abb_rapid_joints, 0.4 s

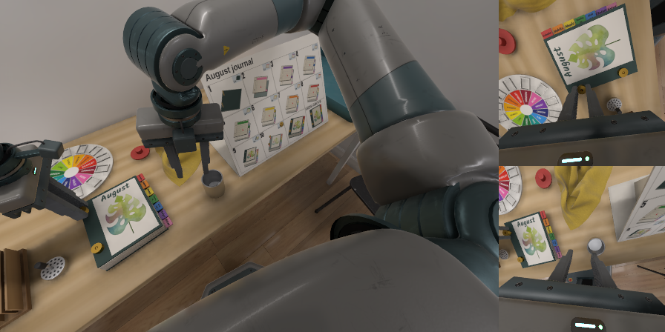R joints 103 23 -85 134 -82 86 123, 402 -29 142, 10 10 -99, -19 -97 -12, 46. L joints 85 54 -80 129 91 -97 164, 471 252 61, -1 0 -100, -100 1 1, 20. Torso joints 587. Base. Head -27 54. Camera 121 -32 503, 52 -26 -81, -45 -89 0
T_ROB_R: MoveAbsJ [103.1,23.5,-84.9,134.4,-81.8,85.8,123.2], vmax, fine, tool0;
T_ROB_R: g_MoveTo 45.5;
T_ROB_L: MoveAbsJ [84.7,53.7,-79.8,128.6,91.4,-96.6,164.0], vmax, fine, tool0;
T_ROB_L: g_MoveTo 19.6;
Set_torso [587.4];
Set_base [0.0,0.0,0.0];
Set_head [-26.7,54.0];

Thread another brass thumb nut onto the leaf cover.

T_ROB_L: MoveAbsJ [84.7,53.2,-79.8,128.5,91.3,-96.6,164.3], vmax, fine, tool0;
T_ROB_L: g_MoveTo 0.0;
